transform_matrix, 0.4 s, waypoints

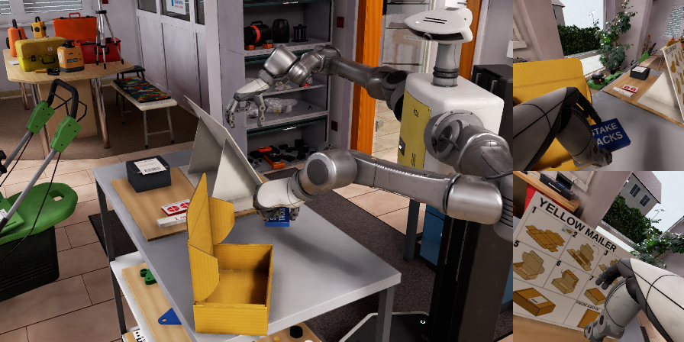R 574 -236 208, 7 1 -100, 99 14 7, 74, tips 11 6 134, 26 97 136, 7 96 135, -11 43 71. L 516 310 163, -3 -53 -85, -99 11 -3, 36, tips 12 -10 134, 17 -75 135, 7 -49 67, -12 -47 60. Base. Camera 571 1304 692, -2 -92 -39, -100 3 -2
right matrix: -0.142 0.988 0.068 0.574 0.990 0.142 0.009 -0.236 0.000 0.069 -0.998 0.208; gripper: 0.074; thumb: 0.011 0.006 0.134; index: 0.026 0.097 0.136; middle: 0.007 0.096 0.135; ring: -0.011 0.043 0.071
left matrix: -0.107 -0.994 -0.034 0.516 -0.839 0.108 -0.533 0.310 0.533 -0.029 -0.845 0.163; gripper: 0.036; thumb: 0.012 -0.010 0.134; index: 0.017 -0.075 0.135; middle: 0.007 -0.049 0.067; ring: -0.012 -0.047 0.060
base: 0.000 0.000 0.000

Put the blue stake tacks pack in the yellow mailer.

right matrix: -0.142 0.988 0.068 0.576 0.990 0.142 0.008 -0.235 -0.002 0.069 -0.998 0.207; thumb: 0.012 0.006 0.134; ring: -0.011 0.044 0.071
left matrix: -0.097 -0.995 -0.034 0.587 -0.841 0.100 -0.532 0.363 0.533 -0.022 -0.846 0.084; gripper: 0.020; thumb: 0.012 -0.032 0.131; index: 0.018 -0.057 0.130; middle: 0.007 -0.048 0.068
